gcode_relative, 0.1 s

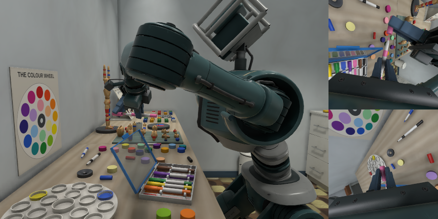R 458 -79 214, 50 46 -73, -29 -71 -64, 13. L 369 -34 217, -2 -67 -74, -28 -71 64, 11. Base. Camera 289 728 331, -1 -99 -13, -100 1 1

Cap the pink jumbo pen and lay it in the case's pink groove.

T1 G91 G1 X-2.7 Y1.0 Z-0.2 A0.0 B0.0 C0.0 S0.0
T2 G91 G1 X2.1 Y-1.0 Z-0.1 A0.0 B0.0 C0.0 S0.3
